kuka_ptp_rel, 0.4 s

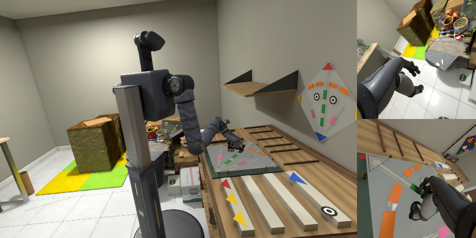R joints -7 12 -4 109 -31 -106 91, 367 -378 876, 0 -9 -100, -6 -99 9, 23, tips 16 20 107, 16 74 108, 6 43 74, -10 40 66, -22 39 60. L joints 69 77 -83 122 53 -108 134, 400 439 1064, 0 0 -100, 0 -100 0, 33, tips 15 -23 125, 24 -71 126, 6 -71 125, -10 -40 66, -21 -39 59. Torso joints 843. Base. Camera -640 -823 1427, 71 65 -27, 65 -76 -11

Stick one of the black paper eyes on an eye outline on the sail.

R: PTP_REL {A1 0.19, A2 -0.17, A3 -0.24, A4 0.84, A5 -0.36, A6 -0.97, A7 -0.46}
L: PTP_REL {A1 -0.01, A2 -0.01, A3 0.00, A4 -0.10, A5 -0.01, A6 0.06, A7 -0.07}
